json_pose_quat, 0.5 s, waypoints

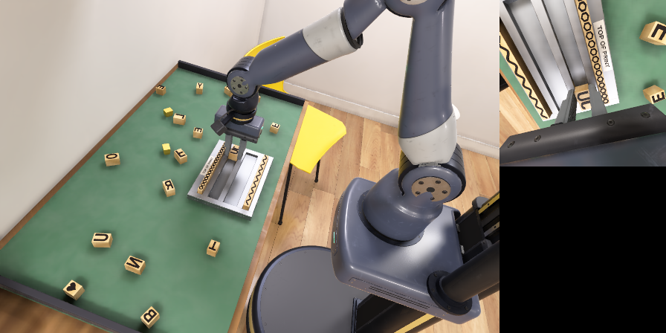R 476 -33 45, 0 0 -100, 100 -1 0, 23. Base. Camera 351 536 627, 9 -68 -73, -94 -29 15
{"arm": {"position": [0.476, -0.033, 0.045], "rotation": [0.002, -0.710, -0.704, -0.001], "gripper": 0.023}, "base": [0.000, 0.000, 0.000]}

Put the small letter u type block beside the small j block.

{"arm": {"position": [0.476, -0.035, 0.040], "rotation": [0.001, -0.707, -0.707, 0.002], "gripper": 0.033}}
